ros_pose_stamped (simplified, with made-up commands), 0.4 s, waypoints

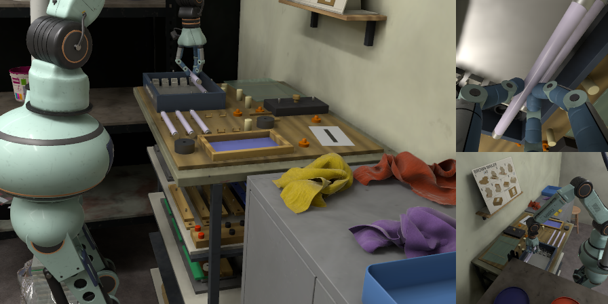R 414 313 103, 6 -1 -100, 100 -2 6, 6, tips 0 -18 146, 5 5 146, -5 6 147. Base. Camera -3 -1356 495, 29 88 -37, 95 -30 3
pose: {position: {x: 0.4137, y: 0.3132, z: 0.1029}, orientation: {x: 0.714, y: 0.700, z: 0.017, w: 0.024}}
gripper: {position: 0.0061}
thumb: {thumb_x: 0.0000, thumb_y: -0.0183, thumb_z: 0.1460}
index: {index_x: 0.0054, index_y: 0.0053, index_z: 0.1456}
middle: {middle_x: -0.0046, middle_y: 0.0056, middle_z: 0.1467}
base: {forward: 0.0000, left: 0.0000, turn_left: 0.000}

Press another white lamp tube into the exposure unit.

pose: {position: {x: 0.4147, y: 0.3399, z: 0.0958}, orientation: {x: 0.714, y: 0.700, z: 0.020, w: 0.022}}
gripper: {position: 0.0261}
thumb: {thumb_x: 0.0000, thumb_y: 0.0075, thumb_z: 0.1309}
index: {index_x: -0.0231, index_y: -0.0130, index_z: 0.1189}
middle: {middle_x: 0.0262, middle_y: -0.0148, middle_z: 0.1174}
